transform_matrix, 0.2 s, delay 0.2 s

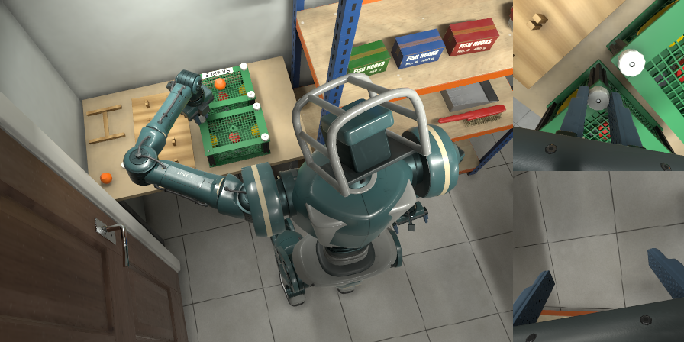R 56 -376 435, -29 -25 -92, -7 97 -24, 110. L 471 334 916, 0 0 -100, 57 -82 0, 24. Base. Camera -309 253 2205, 39 -4 -92, -22 -97 -5
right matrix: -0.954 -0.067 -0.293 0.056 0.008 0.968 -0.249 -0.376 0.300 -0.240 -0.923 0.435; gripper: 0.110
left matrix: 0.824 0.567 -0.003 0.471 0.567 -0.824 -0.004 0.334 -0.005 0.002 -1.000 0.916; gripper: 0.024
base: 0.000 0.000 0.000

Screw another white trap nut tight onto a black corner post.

right matrix: -0.954 -0.067 -0.293 0.056 0.008 0.968 -0.249 -0.375 0.300 -0.240 -0.923 0.435
left matrix: 0.888 0.460 -0.003 0.470 0.460 -0.888 -0.004 0.334 -0.004 0.002 -1.000 0.916; gripper: 0.014
